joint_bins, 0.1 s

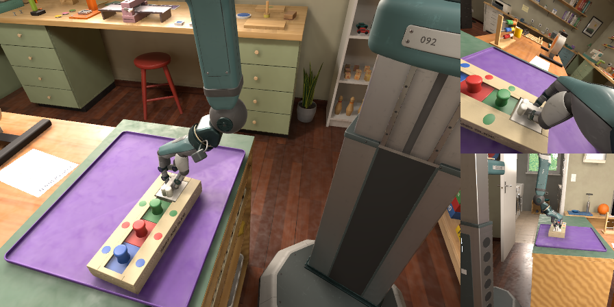R joints 64 79 107 -48 22, 297 -416 65, 26 -2 -96, 15 -99 6, 0, tips 15 37 123, 16 58 125, 7 45 63. Torso joints 877. Base. Camera 597 4 568, -60 -48 -64, -60 80 -2

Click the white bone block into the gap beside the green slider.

128 125 131 128 128 0 128 128 128 128 128 128 128 128 128 128 128 128 128
